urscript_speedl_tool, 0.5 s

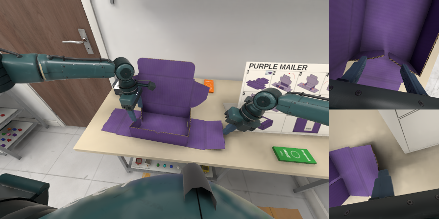R 265 469 324, -27 96 8, 94 28 -20, 0. L -122 422 396, 7 100 1, -19 2 -98, 74. Base. Head 11 46. Camera 503, 0 72 70, 100 0 0

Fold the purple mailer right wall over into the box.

speedl(in_tool([-0.002, -0.079, -0.020, 0.14, 0.25, 0.00]), a=5) # right
rq_move(220) # right
speedl(in_tool([0.005, -0.001, -0.001, 0.00, 0.00, 0.00]), a=5) # left
rq_move(83) # left
set_base([0.000, 0.001, 0.002])
set_head([0.00, 0.00])
